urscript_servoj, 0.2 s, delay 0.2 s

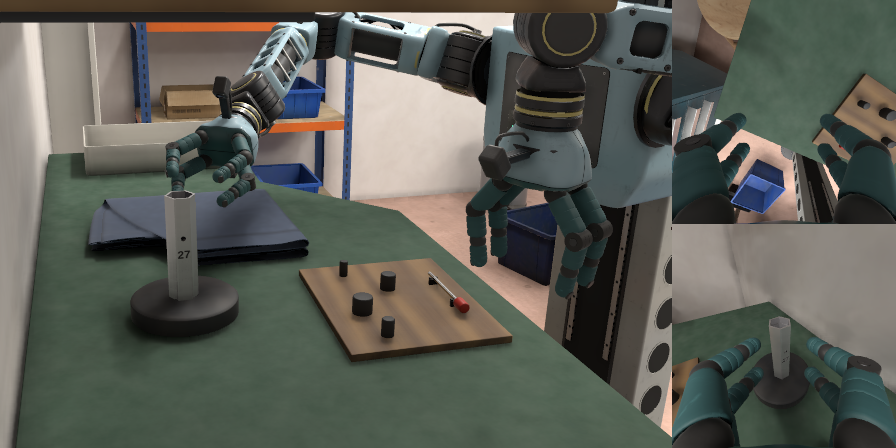R joints 109 51 -119 101 -141 4 -28, 637 -98 149, 70 64 -32, 67 -74 0, 47, tips 19 -32 132, 19 31 131, -19 31 131, -19 -31 131. L joints 125 59 -113 95 -72 97 -45, 478 317 158, 0 0 -100, 20 -98 0, 76, tips 19 45 131, 19 -47 131, -19 -47 131, -19 47 131. Torso joints 563. Camera 1014 790 436, -52 -79 -33, -84 54 3
servoj([1.8985, 0.8824, -2.0792, 1.7671, -2.4693, 0.0757, -0.4941]) # right
rq_move(148) # right
set_thumb([0.019, -0.032, 0.132]) # right
set_index([0.019, 0.031, 0.131]) # right
set_middle([-0.019, 0.031, 0.131]) # right
set_ring([-0.019, -0.031, 0.131]) # right
servoj([2.1865, 1.0347, -1.9679, 1.6540, -1.2567, 1.6878, -0.7913]) # left
rq_move(81) # left
set_thumb([0.019, 0.045, 0.131]) # left
set_index([0.019, -0.047, 0.131]) # left
set_middle([-0.019, -0.047, 0.131]) # left
set_ring([-0.019, 0.047, 0.131]) # left
set_torso([0.563])

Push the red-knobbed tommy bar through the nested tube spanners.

servoj([2.0787, 1.1860, -2.1438, 2.1126, -2.2971, 0.3274, -0.6581]) # right
rq_move(145) # right
set_thumb([0.019, -0.033, 0.132]) # right
set_index([0.019, 0.032, 0.131]) # right
set_middle([-0.019, 0.033, 0.131]) # right
set_ring([-0.019, -0.033, 0.131]) # right
servoj([2.1880, 1.0231, -1.9796, 1.7842, -1.2415, 1.6336, -0.4053]) # left
rq_move(159) # left
set_thumb([0.019, 0.026, 0.131]) # left
set_index([0.019, -0.029, 0.131]) # left
set_middle([-0.019, -0.029, 0.131]) # left
set_ring([-0.019, 0.029, 0.131]) # left
